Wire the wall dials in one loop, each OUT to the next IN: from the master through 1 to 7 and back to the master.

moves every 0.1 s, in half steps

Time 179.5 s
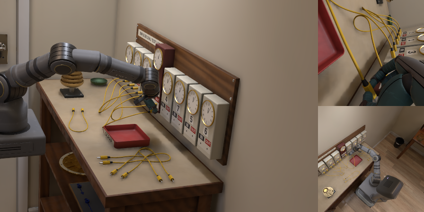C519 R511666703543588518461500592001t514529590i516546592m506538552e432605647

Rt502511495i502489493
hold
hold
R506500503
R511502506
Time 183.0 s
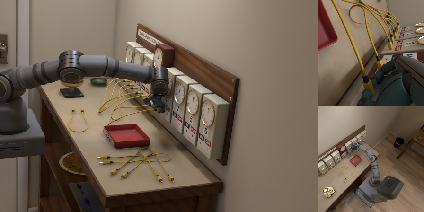C519 R519665707542589519459500591000t517530589i516547592m505538552e438613654

R517500497500490500500
R517498497500496500500
R514498499500510500500
R514498501500518500500
R514500502500520500500
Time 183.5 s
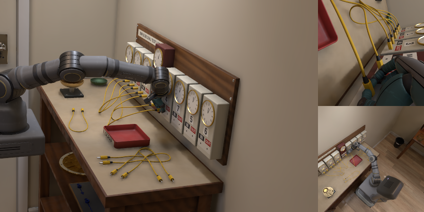C519 R519665707541589518460500592000t517530590i516547592m505538553e439614655

R514502501500510500500
R516502499500500500500
R516502499500496500500
R516500499
hold
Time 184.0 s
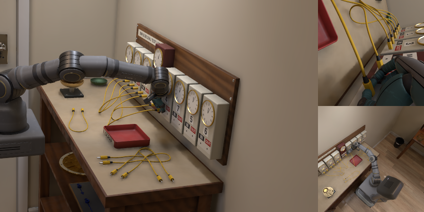C519 R519665707542589519459500591000t517530590i516547592m505538553e439613655

hold
R506500499t501517490i504482487
R498498498t500506497i501493496
R496498497500502502500t500499500i500500501
Ri500501500
Rt500498500i500502500
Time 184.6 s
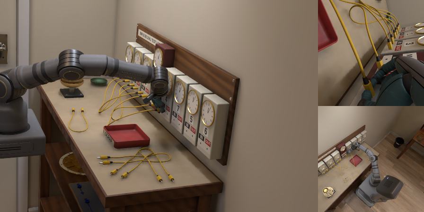C519 R518665707542589518460500592003t516528590i516549593m506538553e438612654

Rt501498500i500502499
R500500500t500494500i500506499m500499502
Rt499493500i499508498m500499505
Rt498496500i499506499m500498506
Ri499502500m500499506
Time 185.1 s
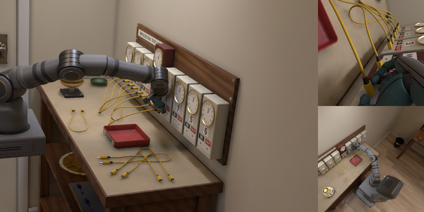C519 R518665707541589518460500592012t516522590i515557591m506537557e438612654

Rm500500505
hold
Rt499500501m500500502
hold
Rm500500501
hold
R495490495t500499500i500501500
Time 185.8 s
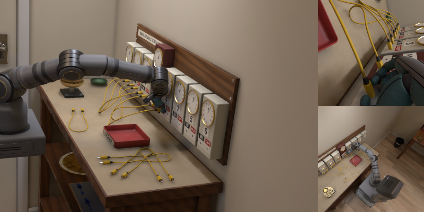C519 R518665707541589518460500592012t514522591i514556592m506537562e438612654

R486472489
R465448479502500498500
R438432471506500499500
R412436460
R392456454500500500500
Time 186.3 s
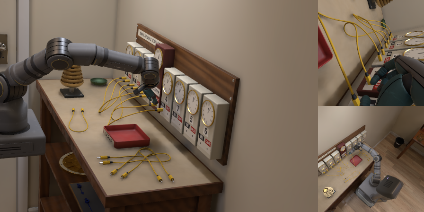C519 R509655702542588520460498592013t514521591i514557592m506537562e429602647

R402480460496500501500
R437496476
R474502489
hold
hold
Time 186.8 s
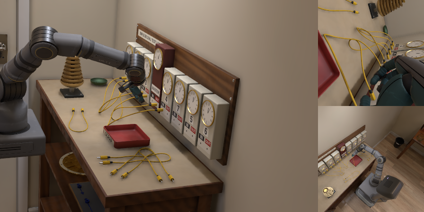C519 R497653697542589519460499592013t514521591i514557592m506537562e417593642

hold
B500498500
B500490500
B500479500
B500467500
B500457500
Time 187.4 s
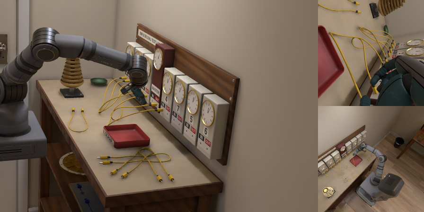C519 R500653690542589518460500592013t514521591i514557592m506537562e420593635

B500449500
B500442499
B500436499
B500433500
B500431500
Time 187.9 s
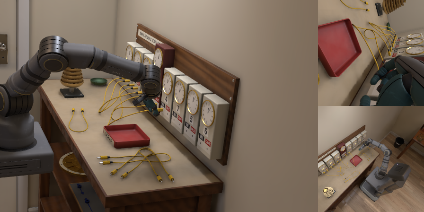C519 R512653661542589519460499592013t514521591i514557592m506537562e432593607

B500432500
B500434500
B500438500
B500444499
R500498502 B500452499
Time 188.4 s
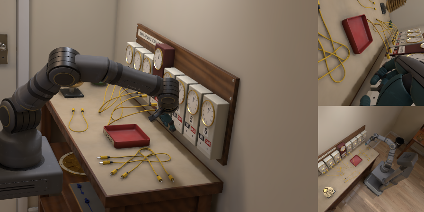C519 R525653629542589519460499592013t514521591i514557592m506537562e445593575

B500461500
B500471500
B500482500
R499500504
hold
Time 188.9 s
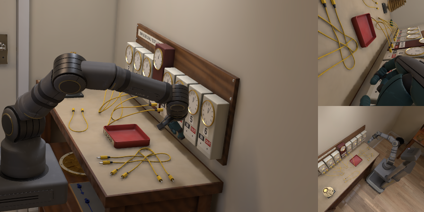C519 R530653617542589519460499592013t514521591i514557592m506537562e450593563

hold
hold
hold
hold
R500496500502504498500
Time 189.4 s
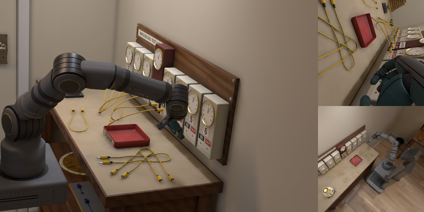C519 R530653617542589519460499592013t514521591i514557592m506537562e450593563

R500480500509528496500
R500468500516556491500
R498486500519578485500
R498520500515586482500
R498548498509588483500
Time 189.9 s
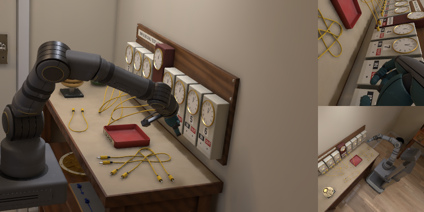C519 R530650617554584508498491600013t514521591i514557592m506537562e438585563

R498556498504588487500
R499558496500588490500
R498558498495588493500
R502556500492588499500e529482587
R504552501489588504500e548498582
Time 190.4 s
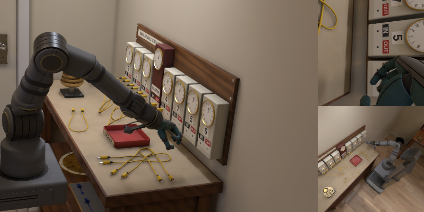C519 R530663616553580472559490580013t514521591i514557592m506537562e437581572

R504550499490588510500e571520560
R500556498491584515500
R498572500493562515500
R498580502496536509500
R500560502
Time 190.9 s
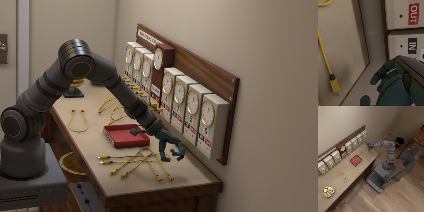C519 R529676614524581446592500540013t514521591i514557592m506537562e453589581

hold
hold
R500502500
hold
hold
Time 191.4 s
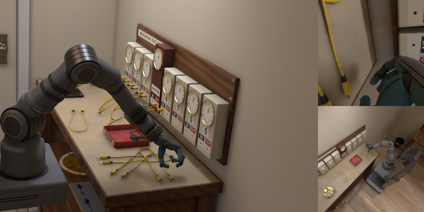C519 R529680614523581446592500538013t514521591i514557592m506537562e456591581

hold
hold
R502498500
R504498499
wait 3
R498524502500506500500
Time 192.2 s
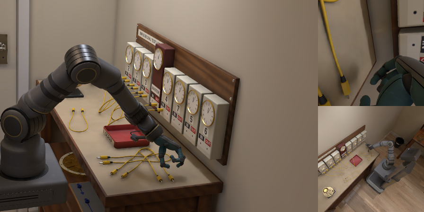C519 R529680614523581446592500538013t514521591i514557592m506537562e456591581

R495546503500512500500
R495556503500514500500
R498550502e535536506
R500540500e528530501
R500530500500502500500
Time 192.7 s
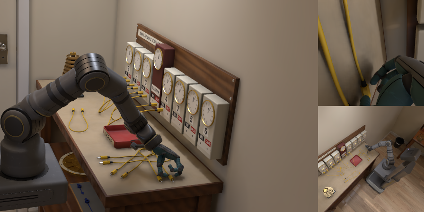C519 R528690615519581444595500532013t514521591i514557592m506537562e463597582

R500520500
Rt503500500
R501514494500500500500t505500500
Rt506500500
Rt503500500
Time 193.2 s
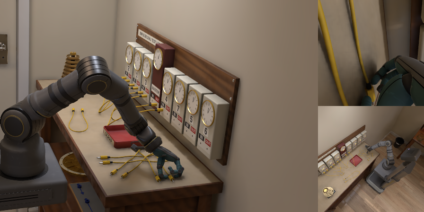C519 R529691615519581444595500531013t513522590i514557590m506537562e464598583

Rt503501500
Rt502504500i500496501
Rt502504501
hold
Ri500496501
Rt501502501
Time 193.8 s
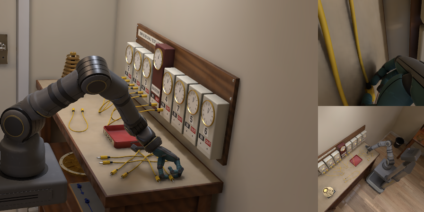C519 R529691615519581444595499531008t513526590i515555591m506537562e464598583

Rt501498501i501496501
Rt501497501
Ri501496501
hold
Ri500496501
Ri500496501
Ri500496501
Ri501496501
hold
Ri501495500
hold
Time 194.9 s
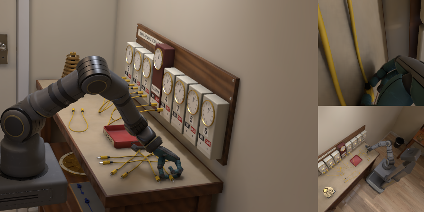C519 R529691615519581444595499531007t514524590i515551591m506537562e464598583

Rt500498500
Ri500496501
hold
Ri500496501
hold
Ri500496501
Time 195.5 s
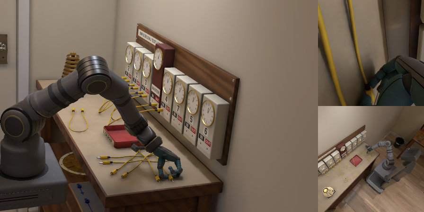C519 R529691615519581444595499531007t514523590i516547591m506537562e464598583

hold
Ri500496501
hold
Ri500496501
Ri500499500
Rt501510497i501492496m500500499
Rt502519492i503485490m500500497
Rt503523488i504481486
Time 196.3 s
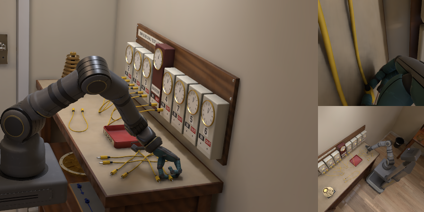C519 R529691615519581444595499531004t514524590i516545590m506537562e464598583

Rm500500497
Ri505480486m500500497
hold
Rm500500497
Rt503519489
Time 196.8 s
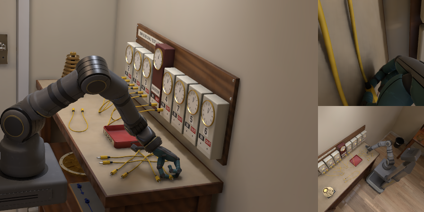C519 R529691615519581444595499531001t514528589i516546591m506537557e464598583

hold
Rm500500498
hold
hold
Rm500501498
R498506498
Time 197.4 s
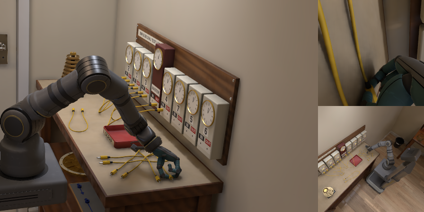C519 R529691615519581444595499531001t515528589i516546591m506537554e464598583

R498492500
R497470506500494500500
R494440519499476496500i505479483
R489418539499458492500t502516491i505481485
R481412562502442488500t502512494i504484488m500500499e428440491
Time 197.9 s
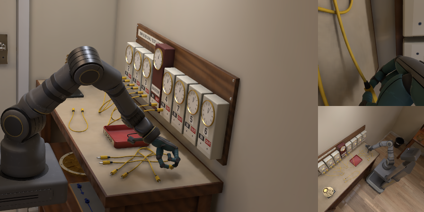C519 R528683618527580447591498542001t515528590i516545592m506538553e458592582

R476418579504434489500t501508496i503488491e430448493
R471434594506428489500e442460494
R469446606505426493500t500511495i503486490e458472496
R466458612507426497500t501514493i504484488e474486495
R465466616506428501500t501516491i504483486m500500501e489494496
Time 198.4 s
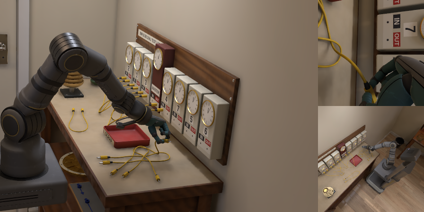C519 R523668639554579471558490581002t514527590i516545591m506538552e446584581

R465472616503428507500t502518489i504481484e499498508
R464478618498426512500t502520488i505480482
R464484618495426515500t503520488
R464486621493426517500
R465486624491426515500
